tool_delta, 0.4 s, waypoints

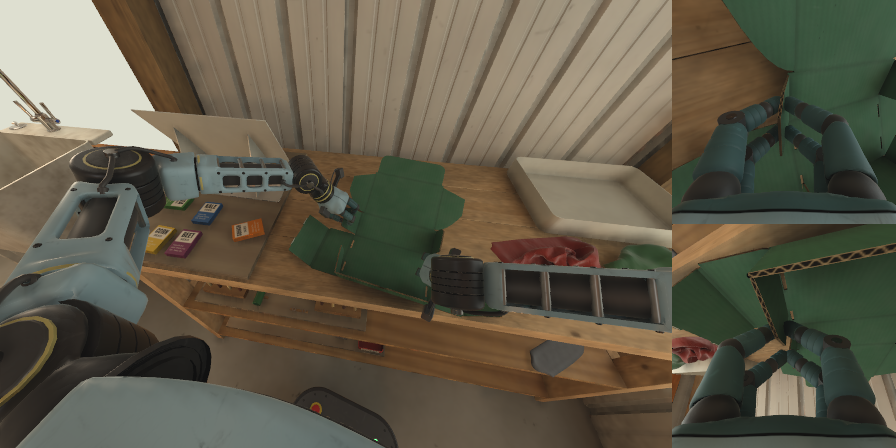R 240 465 268, 31 79 53, -86 0 51, 0, tips 18 -7 130, 19 5 129, -19 8 129, -19 -2 129. L 39 486 466, 50 84 21, 79 -34 -51, 0, tips 19 6 130, 19 -7 131, -19 -6 131, -19 6 130. Base. Head 22 48. Camera 1396, 0 74 67, 100 0 0

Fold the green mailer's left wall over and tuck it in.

R503500503500500500501t501524486i498468475m500467476r500529477 L471506488489549526500t500476484i500535473m500536472r500466475 B500500500 E499500
